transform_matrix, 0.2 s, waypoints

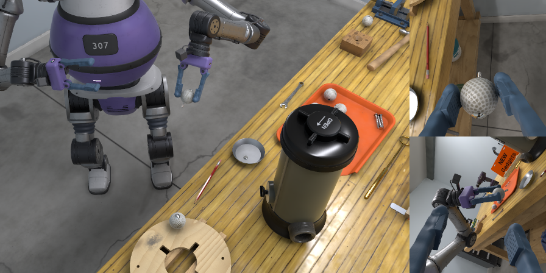R 431 -1 202, 20 98 8, 20 4 -98, 69. L 485 274 152, 55 -29 -79, -47 -88 -1, 40. Camera 1415 199 1059, -64 9 -76, 11 99 2
right matrix: 0.959 0.199 0.204 0.431 -0.216 0.037 0.976 -0.001 0.186 -0.979 0.079 0.202; gripper: 0.069
left matrix: 0.691 -0.474 0.546 0.485 -0.375 -0.881 -0.289 0.274 0.618 -0.005 -0.786 0.152; gripper: 0.040

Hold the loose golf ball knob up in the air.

right matrix: 0.957 -0.083 0.278 0.441 -0.271 0.081 0.959 0.019 -0.102 -0.993 0.055 0.180; gripper: 0.066
left matrix: 0.700 -0.442 0.561 0.474 -0.347 -0.897 -0.274 0.182 0.624 -0.003 -0.781 0.160; gripper: 0.031
